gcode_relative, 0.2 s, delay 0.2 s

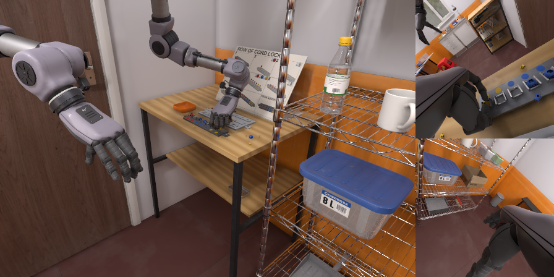R 167 -270 969, 0 0 -100, 100 0 0, 96, tips 15 -12 123, 26 105 124, 5 106 125, -16 106 122, -40 102 103. L 230 280 817, 0 0 -100, 37 93 0, 1, tips 15 -33 109, 21 -54 109, 5 -44 67, -12 -42 59, -28 -39 53. Base. Camera 524 -649 1273, -31 83 -45, 94 34 -1

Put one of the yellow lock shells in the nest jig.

T2 G91 G1 X0.0 Y0.0 Z0.0 A0.0 B0.0 C0.0 S8.8
T2 M100 (thumb) 0.0 2.3 0.0
T2 M100 (index) 0.2 -6.6 -0.1
T2 M100 (middle) 0.0 0.0 2.6
T2 M100 (ring) -0.1 1.0 2.1
T2 M100 (little) -0.2 1.1 2.1
